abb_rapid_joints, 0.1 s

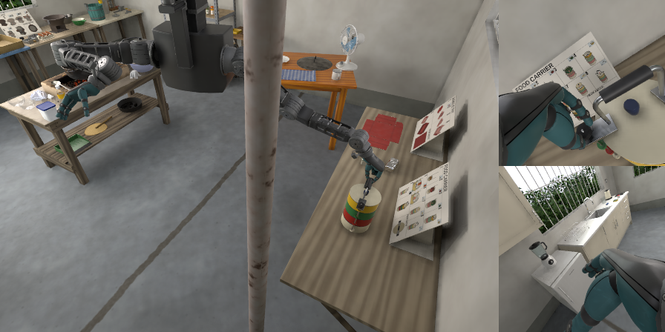R joints 98 69 -90 140 -141 103 -11, 504 -287 648, 81 17 -55, 13 -98 -12, 96, tips 15 -12 123, 21 106 124, 4 106 125, -13 107 122. L joints -19 37 64 57 25 -48 14, 119 899 235, 1 1 -100, -18 -98 -1, 3, tips 2 -32 125, 28 -55 126, 7 -44 70, -10 -42 62. Torso joints 604. Base. Camera 1248 593 1219, -72 -19 -66, -25 97 -1
T_ROB_R: MoveAbsJ [98.0,69.1,-90.2,140.4,-141.1,102.8,-11.0], vmax, fine, tool0;
T_ROB_R: g_MoveTo 96.0;
T_ROB_R: Set_thumb [15.0,-12.0,123.1];
T_ROB_R: Set_index [21.1,105.7,124.2];
T_ROB_R: Set_middle [4.0,106.2,125.3];
T_ROB_R: Set_ring [-12.5,106.7,121.6];
T_ROB_L: MoveAbsJ [-19.0,37.4,64.1,57.3,25.0,-48.1,14.0], vmax, fine, tool0;
T_ROB_L: g_MoveTo 3.0;
T_ROB_L: Set_thumb [2.2,-31.8,124.9];
T_ROB_L: Set_index [28.1,-55.4,125.5];
T_ROB_L: Set_middle [6.6,-44.3,69.6];
T_ROB_L: Set_ring [-10.0,-41.6,61.7];
Set_torso [604.5];
Set_base [0.0,0.0,0.0];

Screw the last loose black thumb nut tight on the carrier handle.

T_ROB_L: MoveAbsJ [-19.0,37.5,64.1,57.1,25.1,-47.8,13.8], vmax, fine, tool0;
T_ROB_L: g_MoveTo 4.8;
T_ROB_L: Set_thumb [-2.3,-31.6,124.0];
T_ROB_L: Set_index [32.1,-59.1,125.5];
T_ROB_L: Set_middle [6.6,-44.3,69.2];
T_ROB_L: Set_ring [-10.0,-41.6,61.8];
